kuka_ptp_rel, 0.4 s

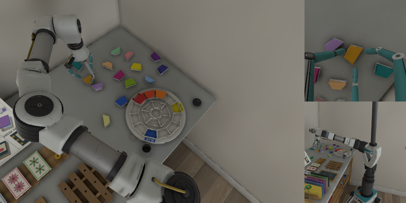R joints 121 38 95 63 -111 -82 -36, 258 -814 36, 0 0 -100, 44 -90 0, 57, tips 0 -35 200, 30 17 200, -30 18 200. Torso joints 194. Base. Camera 178 -226 818, -20 -42 -88, -95 30 7

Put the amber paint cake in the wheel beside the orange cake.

PTP_REL {A1 -1.15, A2 0.32, A3 1.02, A4 -0.28, A5 0.56, A6 0.60, A7 0.64}
GRIP(57.6)
